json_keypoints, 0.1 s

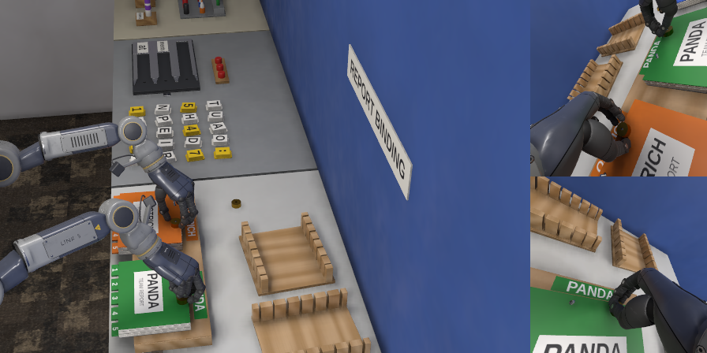R 512 -178 931, 1 1 -100, 94 -34 1, 0, tips 26 49 118, 23 57 124, 6 66 127, -10 41 58, -22 41 52. L 508 79 931, 0 -1 -100, -80 60 0, 30, tips 15 -25 124, 23 -69 125, 6 -69 125, -10 -40 66, -21 -39 60. Base. Camera 520 -1451 2135, 11 81 -58, 99 -14 0
{"right": {"points": [510.3, -178.6, 1050.6, 502.2, -174.2, 930.5, 521.0, -181.0, 930.6], "thumb": [25.7, 49.3, 118.0], "index": [23.3, 57.0, 124.2], "middle": [5.7, 66.3, 126.6], "ring": [-9.6, 41.3, 57.7], "little": [-21.6, 40.7, 52.1]}, "left": {"points": [507.9, 79.5, 1050.7, 487.9, 93.7, 930.6, 527.7, 64.1, 930.8], "thumb": [15.3, -24.5, 124.4], "index": [23.2, -68.9, 125.2], "middle": [6.3, -69.2, 125.1], "ring": [-9.5, -40.1, 66.2], "little": [-21.5, -38.8, 59.8]}, "base": [0.0, 0.0, 0.000]}

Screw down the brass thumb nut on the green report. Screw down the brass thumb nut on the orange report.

{"right": {"points": [508.4, -183.3, 1049.8, 489.3, -178.7, 929.8, 527.4, -186.7, 929.8], "thumb": [15.8, 30.6, 123.5], "index": [23.3, 59.6, 123.6], "middle": [4.7, 73.4, 127.1], "ring": [-9.6, 41.3, 58.0], "little": [-21.4, 40.7, 52.7]}, "left": {"points": [507.1, 78.7, 1051.2, 487.2, 93.0, 931.2, 526.9, 63.5, 931.3], "thumb": [15.4, -24.6, 124.3], "index": [22.6, -69.1, 125.2], "middle": [6.3, -69.3, 125.2], "ring": [-9.6, -40.1, 65.5], "little": [-21.2, -38.9, 59.2]}, "base": [0.0, 0.1, 0.000]}
